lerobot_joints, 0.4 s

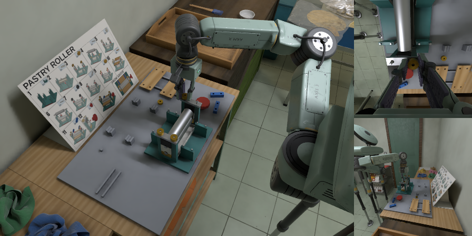R joints 82 114 -75 109 -63 96 -58, 624 -161 177, 0 0 -100, 100 -2 0, 21. Torso joints 619. Camera 345 428 845, 29 -56 -77, -88 -47 0
{"j1.pos": 82.4, "j2.pos": 113.7, "j3.pos": -74.6, "j4.pos": 109.0, "j5.pos": -62.6, "j6.pos": 95.6, "j7.pos": -57.8, "grip.pos": 17, "t1.pos": 618.7}

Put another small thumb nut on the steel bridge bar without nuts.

{"j1.pos": 82.2, "j2.pos": 112.8, "j3.pos": -74.2, "j4.pos": 109.1, "j5.pos": -63.3, "j6.pos": 96.2, "j7.pos": -3.5, "grip.pos": 13, "t1.pos": 619.2}
